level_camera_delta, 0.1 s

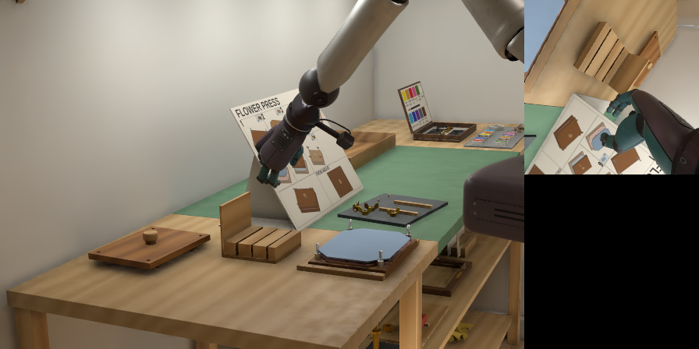R 32 363 1649, 4 54 84, -76 57 -33, 40, tips 14 19 124, 24 74 125, 6 74 125, -10 40 66, -22 39 59. Base. Camera 505, -1 22 98, 100 4 0

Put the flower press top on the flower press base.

R443501493485525523499t500501500m500500500r500500500l500500499
